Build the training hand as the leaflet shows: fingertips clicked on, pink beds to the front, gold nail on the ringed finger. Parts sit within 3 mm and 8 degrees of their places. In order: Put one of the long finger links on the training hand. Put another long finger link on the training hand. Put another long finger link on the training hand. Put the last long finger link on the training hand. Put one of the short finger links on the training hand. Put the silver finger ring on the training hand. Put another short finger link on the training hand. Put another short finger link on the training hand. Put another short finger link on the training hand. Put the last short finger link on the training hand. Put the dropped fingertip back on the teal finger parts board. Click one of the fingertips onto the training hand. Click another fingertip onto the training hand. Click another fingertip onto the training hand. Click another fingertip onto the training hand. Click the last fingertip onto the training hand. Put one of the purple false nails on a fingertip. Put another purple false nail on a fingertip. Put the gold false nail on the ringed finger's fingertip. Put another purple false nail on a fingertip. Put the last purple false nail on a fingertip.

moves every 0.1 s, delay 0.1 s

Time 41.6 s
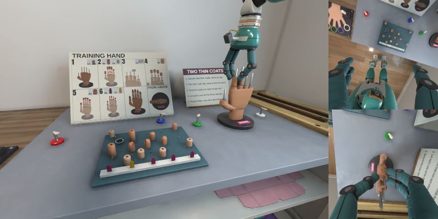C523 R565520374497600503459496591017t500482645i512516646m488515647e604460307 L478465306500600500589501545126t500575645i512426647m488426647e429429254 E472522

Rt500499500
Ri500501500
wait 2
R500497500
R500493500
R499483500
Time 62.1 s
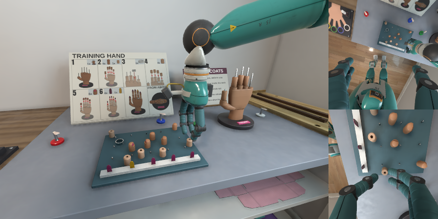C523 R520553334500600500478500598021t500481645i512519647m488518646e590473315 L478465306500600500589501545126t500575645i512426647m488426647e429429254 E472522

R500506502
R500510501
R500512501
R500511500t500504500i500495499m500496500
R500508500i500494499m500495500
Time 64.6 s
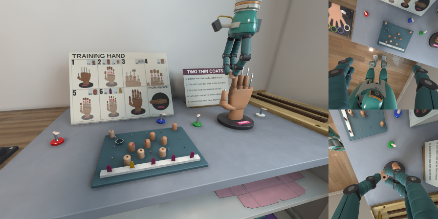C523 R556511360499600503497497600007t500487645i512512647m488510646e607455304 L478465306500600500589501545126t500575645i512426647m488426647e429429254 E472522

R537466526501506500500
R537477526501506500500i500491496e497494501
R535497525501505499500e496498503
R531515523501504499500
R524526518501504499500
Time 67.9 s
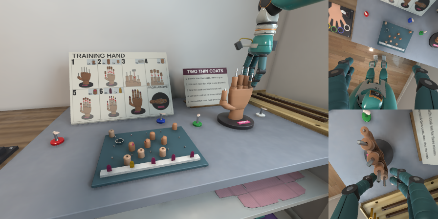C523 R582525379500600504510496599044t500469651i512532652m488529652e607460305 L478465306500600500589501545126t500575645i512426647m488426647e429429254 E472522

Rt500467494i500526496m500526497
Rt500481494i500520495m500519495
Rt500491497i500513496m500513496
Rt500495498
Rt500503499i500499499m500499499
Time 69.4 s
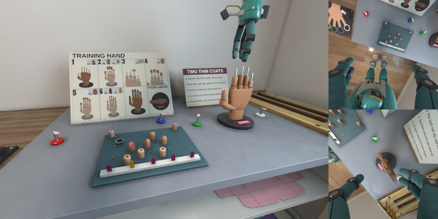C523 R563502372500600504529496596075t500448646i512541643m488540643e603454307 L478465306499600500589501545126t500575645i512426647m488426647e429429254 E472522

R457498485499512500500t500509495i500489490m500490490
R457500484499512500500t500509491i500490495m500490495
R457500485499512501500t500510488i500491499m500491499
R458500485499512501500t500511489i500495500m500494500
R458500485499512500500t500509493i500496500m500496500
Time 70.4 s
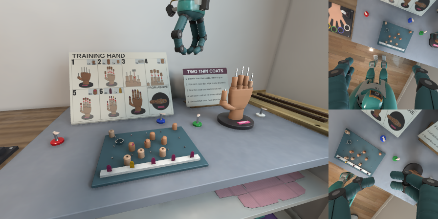C523 R516503356501600502568498573029t500475630i512521631m488521631e581454317 L478465306499600500589501545126t500575645i512426647m488426647e429429254 E472522

R457536486499512501500
R457543486499512501500
R457546485500512501500
R457545485500512501500
R457546485500512501500
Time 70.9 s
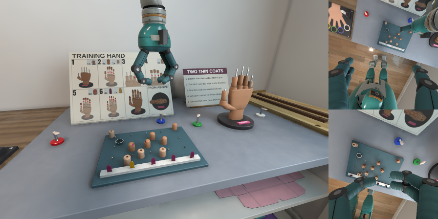C523 R493525348501600500583499556027t500477630i512521631m488521631e564463321 L478465306499600500589501545126t500575645i512426647m488426647e429429253 E472522

R458546485500512501500
R459546486500511501500
R461545487500510500500
R470539489500509500500
R480530492501506501500
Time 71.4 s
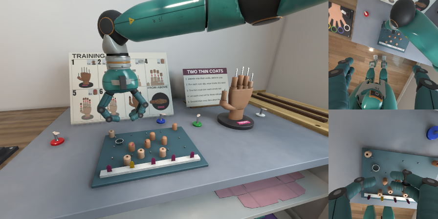C523 R471549341501600499593500538027t500477630i512521631m488521631e543477319 L478465306499600500589501545126t500575645i512426647m488426647e429429254 E472522

R489519496501503501500
R496510499
hold
R500501500
hold
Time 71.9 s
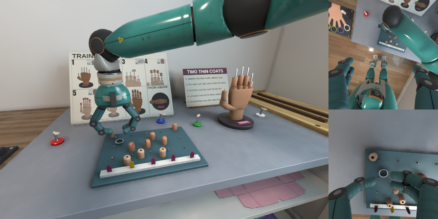C523 R467557339500600500594500534027t500477630i512521631m488521631e537483317 L478465306500600500589501545126t500575645i512426647m488426647e429429253 E472522

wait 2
R501505499
R501511499
R501514499
R500513500
R500510500
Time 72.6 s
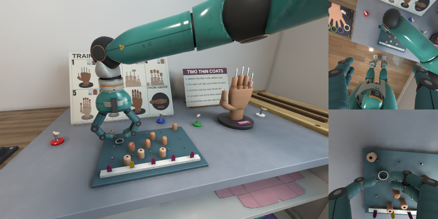C523 R467561339500600500594500534027t500477630i512521631m488521631e537485317 L478465306500600500589501545126t500575645i512426647m488426647e429429254 E472522

R500507500t500504500i500496500m500496500
R500505500i500495500m500495500
R500504500t500504500i500495500m500495500
Rt500503500i500495500m500495500
Rt500503500i500495500m500495500
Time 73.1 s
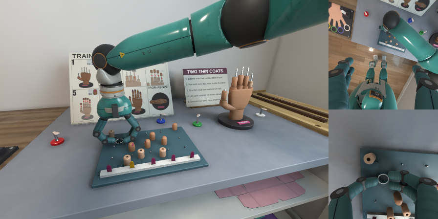C523 R467564339500600500594500534019t500481630i512517631m488517631e536487316 L478465306500600500589501545126t500575645i512426647m488426647e429429254 E472522

Rt500503500i500495500m500495500
Rt500499499i500499499m500499499
R500500500t500502498i500498498m500498498
R501499500t500504497i500497497m500497497
R502496501i500497498m500496498
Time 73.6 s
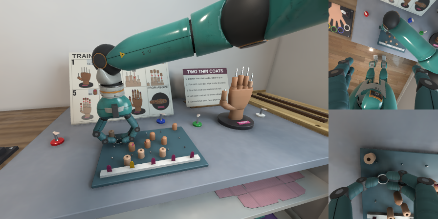C523 R467564339500600500594500534015t500482629i512514631m488514631e536487316 L478465306500600500589501545126t500575645i512426647m488426647e429429254 E472522

R507488503500497500500t500506497i500496498m500495498
R516480506500493500500
R531473511500488500500
R543470516500484500500
R553468519499480500500
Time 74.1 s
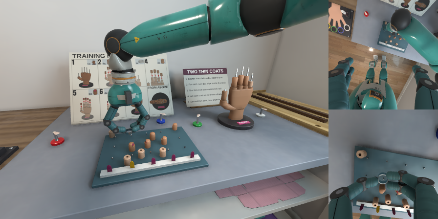C523 R477554342500600500589500546015t500482629i512514630m488514631e545482319 L478465306500600500589500545126t500575645i512426647m488426647e429429254 E472522

R557467520499478500500
R558467521500478500500
R557467521500478500500
R557468521500477499500
R558467521500477499500
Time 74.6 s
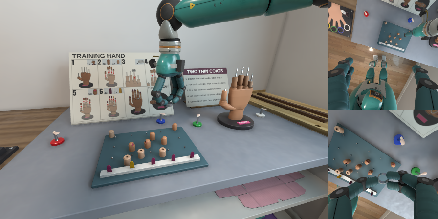C523 R508537353499600500563500577015t500482630i512514630m488514631e572470320 L478465306500600500589500545126t500575645i512426647m488426647e429429254 E472522

R558467521499477499500
R558467521499477500500e534479487
R558467521500477500500
R559466522501477500500
R558467521500477499500
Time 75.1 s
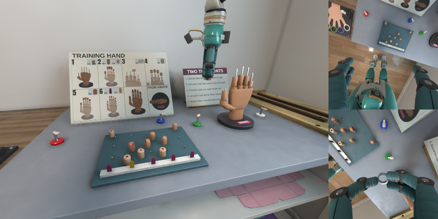C523 R539518364500600500525500597015t500482630i512514630m488514631e593459314 L478465306500600500589500545126t500575645i512426647m488426647e429429254 E472522

R557469521500478499500
R556476521500478500500
R553484520500479500500
R544499516501482499500
R532510512501487499500
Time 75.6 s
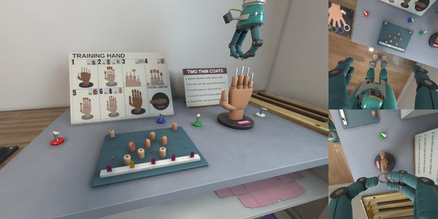C523 R569506375499600499486500599015t500482630i512514630m488514631e601455308 L478465306500600500589501545126t500575645i512426647m488426647e429429254 E472522

R519513507500492499500
R507509503
hold
R500501500
hold
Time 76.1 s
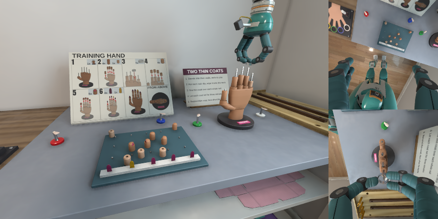C523 R577510378500600500476500597015t500482630i512514630m488514631e603456308 L478465306500600500589501545126t500575645i512426647m488426647e429429254 E472522

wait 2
R499501501499500499500
R498503501497500497500
R498504501496500496500
R499505501
R500505501
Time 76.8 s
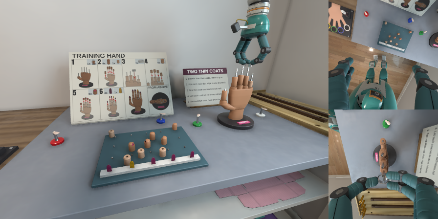C523 R576511378504600496477505597015t500482630i512514630m488514631e599457310 L478465306500600500589501545126t500575645i512426647m488426647e429429254 E472522

R501506500
R500506500
R500506500
R500506500
R500506499
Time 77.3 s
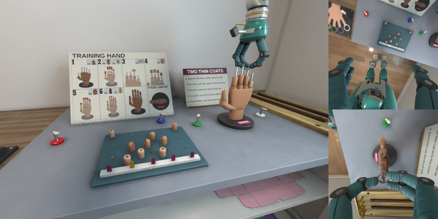C523 R576515378504600496477505597015t500482630i512514630m488514631e599458310 L478465306500600500589501545126t500575645i512426647m488426647e429429254 E472522

R499505500
R500505500
R500506500
R500506500
R500506500
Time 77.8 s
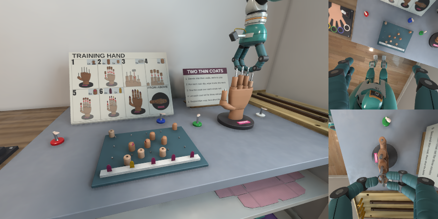C523 R576518378504600496477505597015t500482630i512514630m488514631e599460310 L478465306500600500589501545126t500575645i512426647m488426647e429429254 E472522

R500506500
R500506500
R500506500
R500505500
R500505500
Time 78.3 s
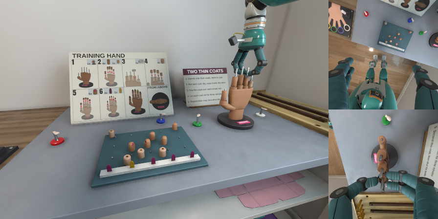C523 R576521378504600496477505597015t500482630i512514630m488514631e600461310 L478465306500600500589501545126t500575645i512426647m488426647e429429254 E472522

R500506500
R500506500
R500506500
R500506501
R500506501
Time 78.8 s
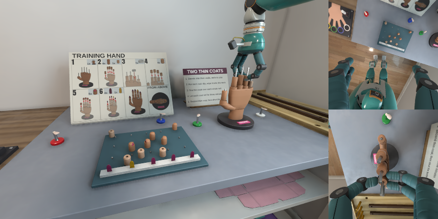C523 R576524378504600496477505597015t500482630i512514630m488514631e600462310 L478465306500600500589501545126t500575645i512426647m488426647e429429254 E472522

R501505500
R501506500
R501506500
R500506500
R500505501
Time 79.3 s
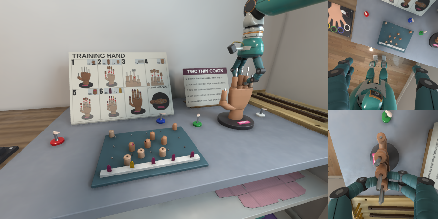C523 R576527378504600496477505597015t500482630i512514630m488514631e600463310 L478465306500600500589501545126t500575645i512426647m488426647e429429254 E472522

R500504501
R500502500
hold
Ri500496499m500494497
hold
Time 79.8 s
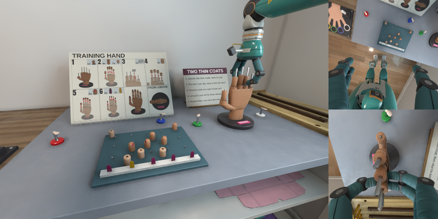C523 R576528378504600496476505597015t500482630i512514630m488514631e600464310 L478465306500600500589501545126t500575645i512426647m488426647e429429254 E472522

Rt500505498i500497500m500495498
Rt500498505i500503504m500503505
Rt500476517i500528517m500526517
Rt500455517i500549517m500545517
Rt500453510i500549510m500553509
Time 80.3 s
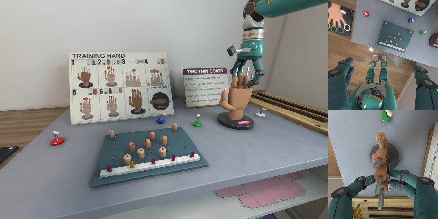C523 R576528378504600496477505597042t500469642i512528643m488528643e600464310 L478465306500600500589501545126t500575645i512426647m488426647e429429254 E472522

Rt500467501
Rt500483498i500513498m500518497
Rt500492498i500509498m500506498
Rm500503499
R500499500t500505499i500496499m500495499
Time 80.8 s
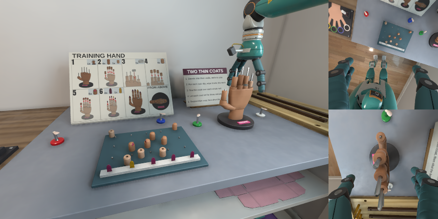C523 R576528378504600496477505597126t500427646i512570648m488572647e600464310 L478465306500600500589501545126t500575645i512426647m488426647e429429254 E472522

R500497500t500512500i500489500m500489500
R500492500i500489500m500489500
R499482500t500510499i500490499m500489499
R496472499t500507499i500490499m500489499e499485498
R490464497t500506500i500490500m500489500
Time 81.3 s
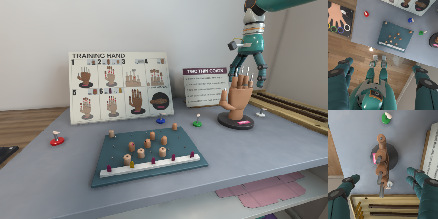C523 R576523378504600496477505597101t500440646i512558647m488558647e600462310 L478465306500600500589501545126t500575645i512426647m488426647e429429254 E472522

R482461495t500505500i500488500m500487500
R472466492500500500500t500506500i500488500m500487500
R466474490t500508500i500489500m500488500
R462484489t500509500i500488500m500488500
R461493490501500501500t500509500i500488500m500488500
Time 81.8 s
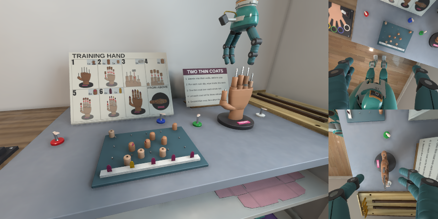C523 R565507375504600496477505597077t500448646i512543647m488542646e597455311 L478465306500600500589501545126t500575645i512426647m488426647e429429254 E472522

R461498490t500509500i500488500m500488500
R460500489t500509500i500488500m500488500
R461500489t500511500i500488500m500488500
R461500489t500512500i500489500m500495500
R461500489500501501500t500512500i500494500m500495500
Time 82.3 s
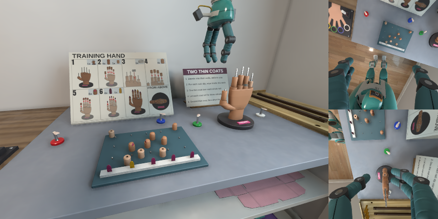C523 R541505369504600497477504597042t500464646i512524647m488523647e590455314 L478465306499600500589501545126t500575645i512426647m488426647e429429254 E472522

R461500489t500512500i500496500m500496500
R461500490t500501500m500498500
R461500490501500501500t500504499i500495499m500495499
R460500489t500505500i500499500m500499500
R461500489t500505499i500498499m500498499
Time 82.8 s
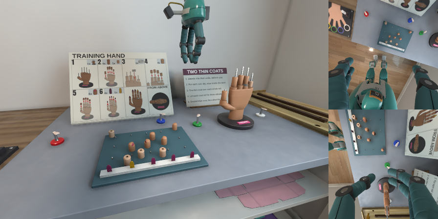C523 R520505363502600498477502597026t500475645i512517647m488518646e578456318 L478465306499600500589501545126t500575645i512426647m488426647e429429254 E472522

R462501490t500501500i500502500m500501500e473498504
R461502490t500502500
R461506489500500501500m500501501
R460513489
R461524490501501501500
